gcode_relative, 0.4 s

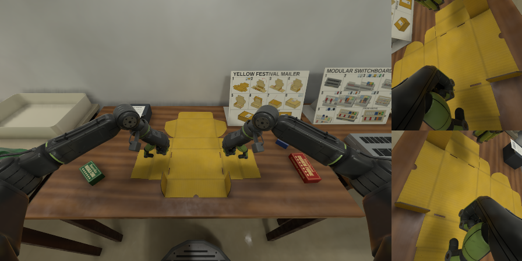R 443 -156 86, -8 -23 -97, 30 92 -24, 7, tips 16 21 106, 21 42 63, 6 44 74, -10 40 67, -21 39 60. L 447 155 88, -8 23 -97, -31 92 24, 7, tips 16 -21 106, 21 -42 63, 6 -44 74, -10 -40 67, -21 -39 60. Base. Head 0 45. Camera 104 0 584, 71 0 -71, 0 -100 0

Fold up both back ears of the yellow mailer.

T1 G91 G1 X77.5 Y-28.7 Z-22.5 A0.0 B0.0 C0.0 S6.7
T2 G91 G1 X75.5 Y28.3 Z-22.3 A-0.1 B0.2 C0.0 S6.9
